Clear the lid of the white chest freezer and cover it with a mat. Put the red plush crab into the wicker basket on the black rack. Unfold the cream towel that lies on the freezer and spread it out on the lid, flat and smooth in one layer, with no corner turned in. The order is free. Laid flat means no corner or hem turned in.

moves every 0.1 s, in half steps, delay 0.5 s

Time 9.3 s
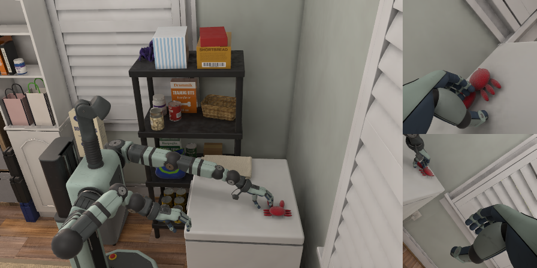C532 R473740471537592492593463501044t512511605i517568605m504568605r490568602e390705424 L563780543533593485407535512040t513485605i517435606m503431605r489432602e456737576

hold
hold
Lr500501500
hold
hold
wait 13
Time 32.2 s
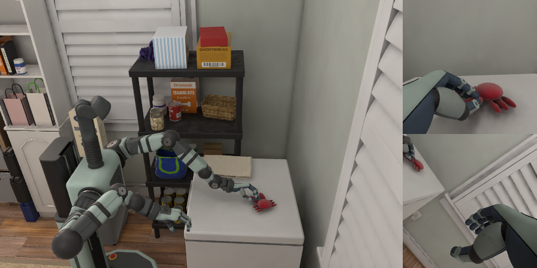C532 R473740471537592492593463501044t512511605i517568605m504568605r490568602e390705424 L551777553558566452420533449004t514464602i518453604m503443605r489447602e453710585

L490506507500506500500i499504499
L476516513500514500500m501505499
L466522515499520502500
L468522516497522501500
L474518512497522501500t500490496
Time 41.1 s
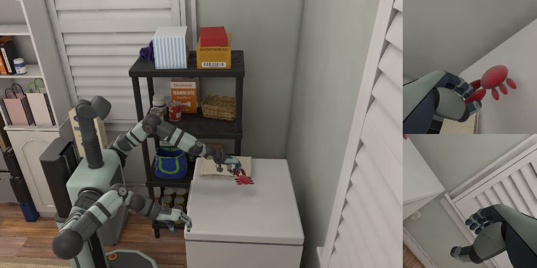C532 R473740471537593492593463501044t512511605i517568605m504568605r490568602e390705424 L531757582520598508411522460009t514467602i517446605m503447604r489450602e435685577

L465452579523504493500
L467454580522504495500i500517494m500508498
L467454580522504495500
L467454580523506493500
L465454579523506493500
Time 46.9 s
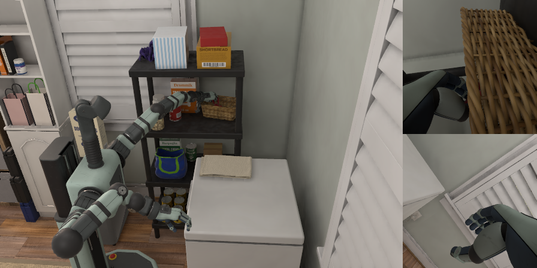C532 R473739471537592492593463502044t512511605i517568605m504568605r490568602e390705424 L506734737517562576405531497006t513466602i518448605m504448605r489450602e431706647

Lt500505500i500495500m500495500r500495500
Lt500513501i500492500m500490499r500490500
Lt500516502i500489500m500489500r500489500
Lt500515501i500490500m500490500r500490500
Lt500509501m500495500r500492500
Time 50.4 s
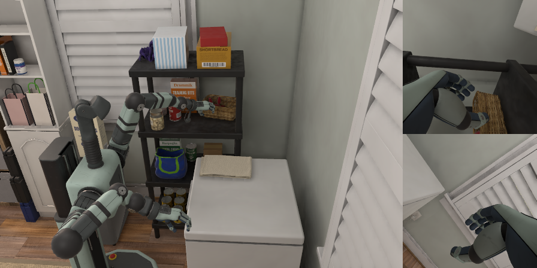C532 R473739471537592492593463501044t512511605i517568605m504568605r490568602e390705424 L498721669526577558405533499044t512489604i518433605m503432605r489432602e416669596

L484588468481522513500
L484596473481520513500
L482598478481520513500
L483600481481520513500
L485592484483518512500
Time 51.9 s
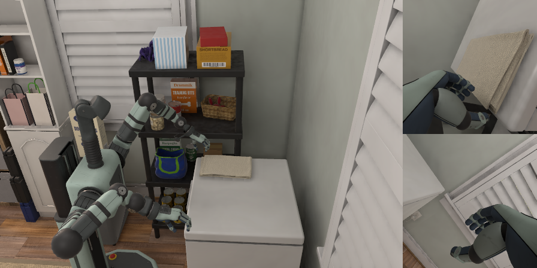C532 R473740471537592492593463501044t512511605i517568605m504568605r490568602e390705424 L489767647515598513406510533044t512489604i518433605m503432605r489432602e426678616

L502522496
L499522497
L499514497
hold
Li500499500
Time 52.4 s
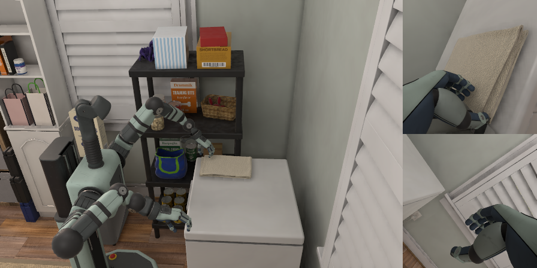C532 R473740471537592492593463502044t512511605i517568605m504568605r490568602e390705424 L494776645503599510409498541044t512489604i518433605m503432605r489432602e434685618

hold
Lt500498500i500501500m500501500r500502500
L498500499t501495500i500502500r500505500
L498498499t501490499i500505500m500502500r500506500
L497498501t501484497i500508499m500504499r500505500
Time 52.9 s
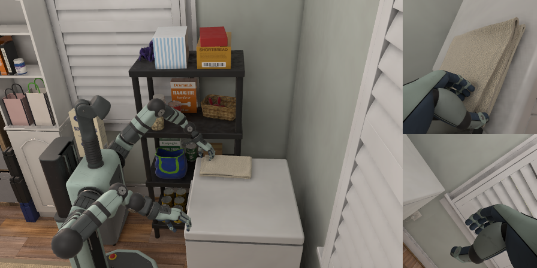C532 R473740471537592492593463501044t512511605i517568605m504568605r490568602e390705424 L495780644503599510409499541043t512489604i518434605m503433605r489432602e436687619

L497496501t501481495i500512498m500506499r500504500
L500486500t501484496i500512498m500507499r500504500
L504470497501500498500t501489497i500509498m500507499r500505500
L513456491497500488500i500506499m500506500r500505500
L524444482493500477500t500495499i500505499m500505500r500505500
L537434473491500472500t500495499i500506499m500504500r500504500
L545430466493500472500t500494499i500507499m500504500r500504500
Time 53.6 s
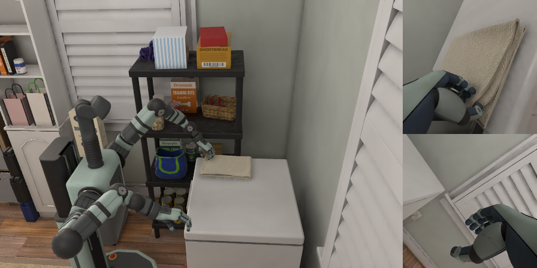C532 R473740471537592492593463501044t512511605i517568605m504568605r490568602e390705424 L495779644503599510409498541017t514470601i517443604m503438604r489439603e435687619

L531454477495500482500t500494498r500504500
Lt500493498i499508498m500504500r500504500
L500498500t500492497i499509497m500504499
Lr500503500
Lt501491497i500510497m500504499
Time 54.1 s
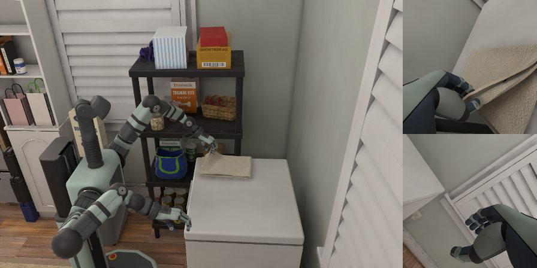C532 R473739471537592492593463502044t512511605i517568605m504568605r490568602e390705424 L502764639519598505410516540004t514464600i518448604m503446604r489446603e430682618

hold
L497500501
L497502501t501490496i499511497m501504499r500502500
hold
Lt501489495
Lt501488495i499512496m500504498r500502499
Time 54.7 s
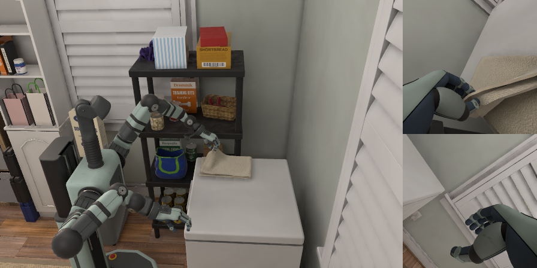C532 R473740471537592492593463502044t512511605i517568605m504568605r490568602e390705424 L505760637524597504411521540002t514463601i518449605m503449604r489452603e429680617

hold
L490512507501500503500m500504498
L474536517502500505500
L465548523503500508500
L467546522504500511500
L474536517504500511500t501487495
L479528512504500511500
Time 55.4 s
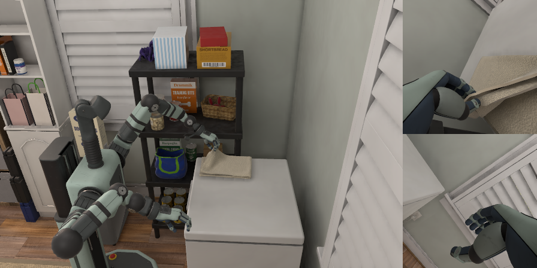C532 R473740471537592492593463501044t512511605i517568605m504568605r490568602e390705424 L505761637524597504411521540001t514464602i517450605m504451604r489455602e429680617

L485518508503500508500t501489496i500510496r500499500
L492508503t500499499i501504498m500499500r500495501
Lt499509501i501497499m500495500r500492500
L497500501t499513502i500495500m500494501r500490500
Lt499513502i500494501m500494501
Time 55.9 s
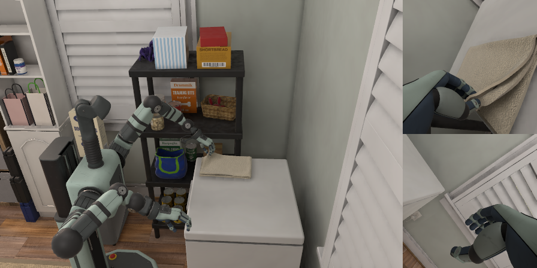C532 R473739471537592492593463502044t512511605i517568605m504568605r490568602e390705424 L498771642517598507409513541001t514464602i517450605m504451604r489455602e431683620

Lt500507501i500497500m500497500
Li500499500m500499500
hold
hold
hold
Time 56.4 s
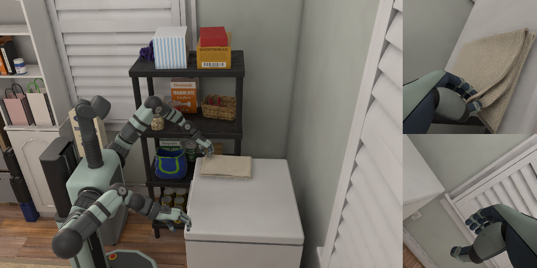C532 R473740471537592492593463502044t512511605i517568605m504568605r490568602e390705424 L496774643513599508409509541011t513471603i518447605m503447605r489448602e432684620

L501506498t500497500i500501500r500503500
L504512497t500493498i500504499m500502499r500506500
L505512498t500499500i500501500m500501500r500502500
L505506498t500496499i500502499m500502499r500503500
L504502497t500502501i500500501m500500501r500501500
L502500496t500498501i500503501m500504501r500503500
L502500496t500498501r500503500
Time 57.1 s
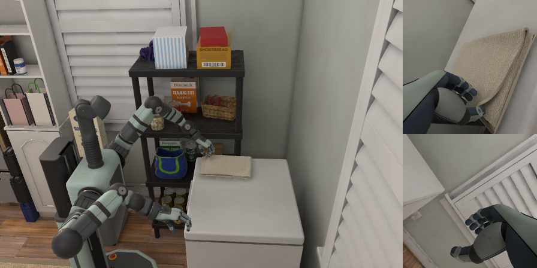C532 R473739471537592492593463502044t512511605i517568605m504568605r490568602e390705424 L496775643513599508409509541021t513477604i518444605m503444605r489444602e432684620

Lt500496500i500506500m500506500
Lt500496499i500504499m500502499r500504500
Lt500491498i500507498m500503499r500505500
Lt500498500i500504500m500503500r500503500
Lt500498500i500504500m500505500r500504500
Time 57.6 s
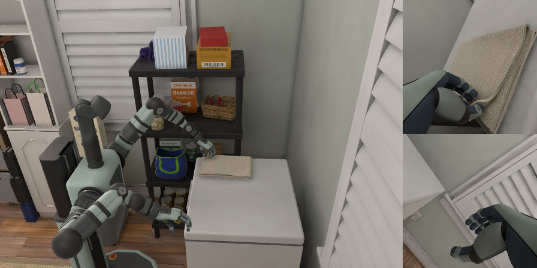C532 R473740471537592492593463502044t512511605i517568605m504568605r490568602e390705424 L498777642513599508409509541015t513474604i518447606m503446606r489449602e434686620

Lt500497500i500505500m500505500r500505500
Lt500495500i500506499m500505500r500505500
Li500507499m500505500r500505500
Li500507498m500506500
Lt500493498i499505498m500503498
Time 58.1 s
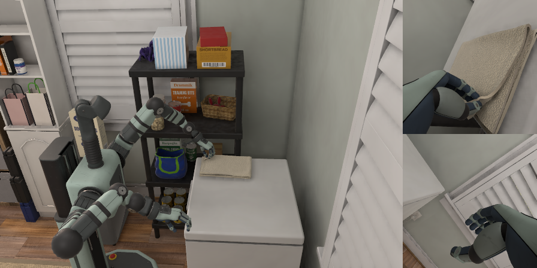C532 R473740471537592492593463501044t512511605i517568605m504568605r490568602e390705424 L498777642513599508409509541003t513468604i518453605m503452605r489455602e434686620

Lt501483495i499509497m500505497
Lt502475491i498512495m501507496
L500496500t503473489i498513494
L503484499i497513494m501508496
L505472498
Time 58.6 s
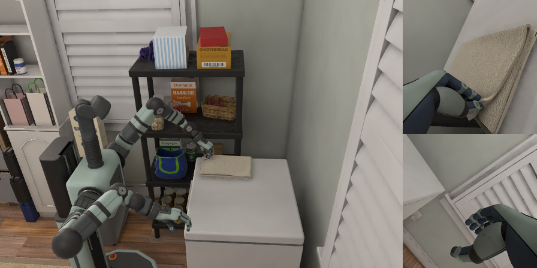C532 R473740471537592492593463501044t512511605i517568605m504568605r490568602e390705424 L498777642513599508409509541000t513470606i518457606m503457607r489461603e434686620

L508460493498500495500
L515452487495500487500
L523446480494500484500
L527446475496500485500
L519466483
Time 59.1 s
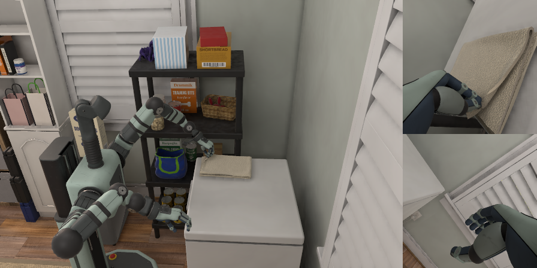C532 R473740471537592492593463502044t512511605i517568605m504568605r490568602e390705424 L499774642513599508409509541000t512465605i519462604m504457606r489462602e433685620

L505488494499500497500
hold
hold
hold
hold
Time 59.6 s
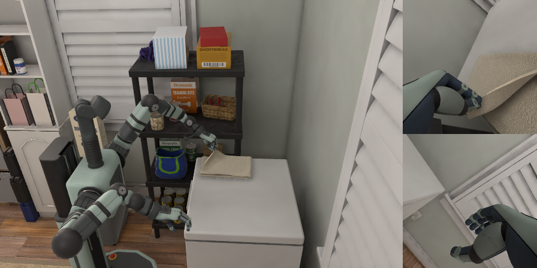C532 R473739471537592492593463502044t512511605i517568605m504568605r490568602e390705424 L505761637524597505411520540000t512465605i519462604m503457606r489462602e429680618

L502460490500494491500e488484479
L508422484501490485500e471468462
L506406478501490483500
L505406480501490485500
L508406484501490485500
L508408484501492483500
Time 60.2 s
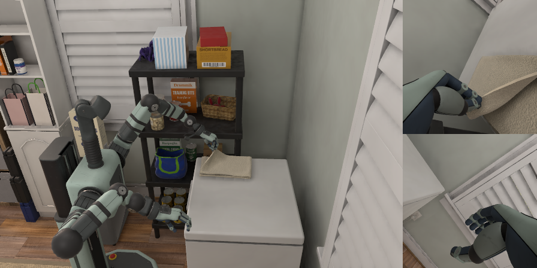C532 R473740471537592492593463502044t512511605i517568605m504568605r490568602e390705424 L505761637524597504411521540000t512465605i519462604m503457606r489462602e429680618

L507410486500492482500
L504410486500490482500e483488448
L503408488501490483500e498496428
L503408488501490483500e503500433
L502406492501492485500e492498456
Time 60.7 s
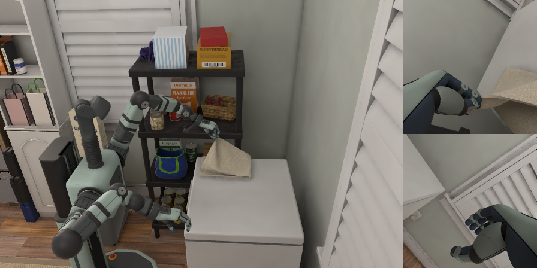C532 R473739471537592492593463501044t512511605i517568605m504568605r490568602e390705424 L508737632538592508411534532000t512465605i519462604m503457606r489462602e418671607

L500400496499492488500
L499396497499494488500
L499394497501494489500
L499394497500494491500
L499392497500494491500
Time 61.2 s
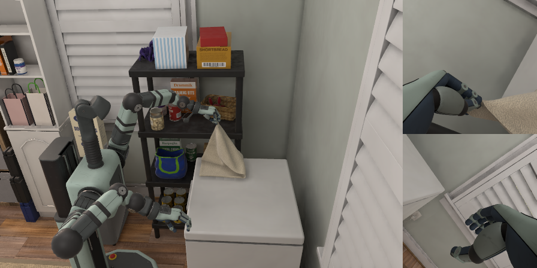C532 R473740471537592492593463501044t512511605i517568605m504568605r490568602e390705424 L510711628552585512416548524000t512465605i519462604m503457606r489462602e414668593

L498392499501496489500
L496394498501496489500
L498396499500494491500
L498398499500494491500
L499406497501494489500
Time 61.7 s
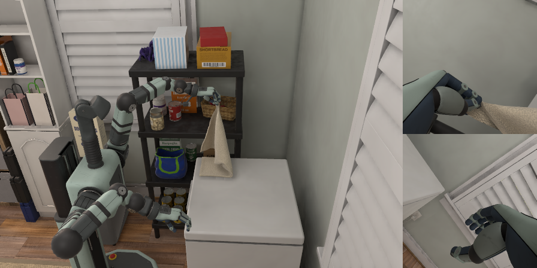C532 R473740471537592492593463501044t512511605i517568605m504568605r490568602e390705424 L511683627559579515419556519000t512464605i519462604m503457606r489462602e407666590

L499414497501494489500
L497430496501494489500
L497446496499496488500
L497466492500498491500
L501484489499502493500
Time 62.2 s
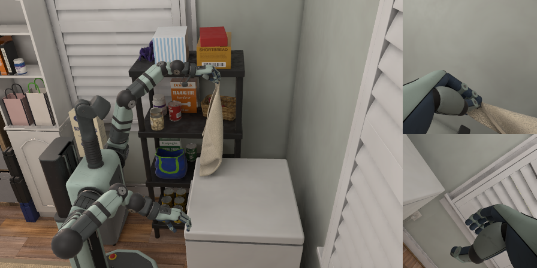C532 R473740471537592492593463501044t512511605i517568605m504568605r490568602e390705424 L511654626564574519423562515000t512464605i519462604m503457606r489462602e407665598

L503502484496512498500
L504518478494518504500
L506536472493520506500
L507550461493522506500
L508560451495522506500
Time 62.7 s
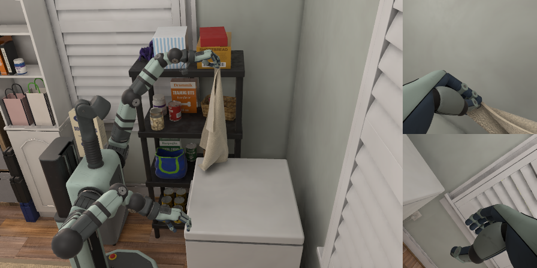C532 R473740471537592492593463501044t512511605i517568605m504568605r490568602e390705424 L511637625570568522429569512000t512464605i519462604m503457606r489462602e410667604

L508568444495522506500
L509576443494520508500
L510582441494520508500e506502463
L511584439495520506500e511504463
L511586439493518506500
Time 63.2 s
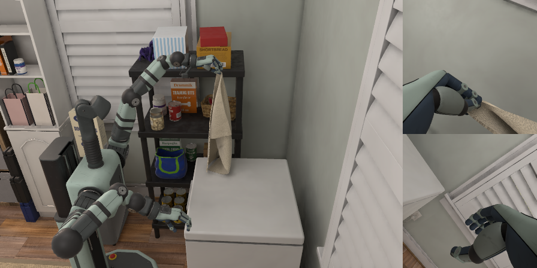C532 R473740471537592492593463502044t512511605i517568605m504568605r490568602e390705424 L514644617570571507429568519000t512464605i519462604m503457606r489462602e410667604

L508586440493518506500
L506586441495518506500
L506584441495520506500
L504584440495520506500
L503586442495520506500
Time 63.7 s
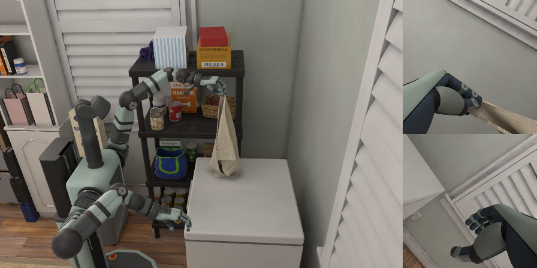C532 R473740471537592492593463501044t512511605i517568605m504568605r490568602e390705424 L517665600565575490430565530000t512464605i519462604m503457606r489462602e409666595

L501586441495518506500
L499586442497516507500
L494586442498516508500
L494586442501512507500
L494588442506510507500
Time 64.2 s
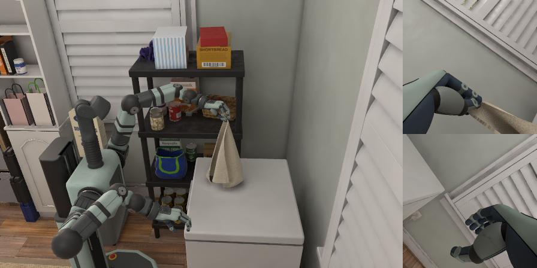C532 R473740471537592492593463501044t512511605i517568605m504568605r490568602e390705424 L520689583558578475432563539000t512464605i519462604m503457606r489462602e413668589

L493590444506510505500e525522474
L494590446505508504500e524518491
L494588446506508505500e526516506
L492588446506508507500e531520506
L492590446504508506500e536526504
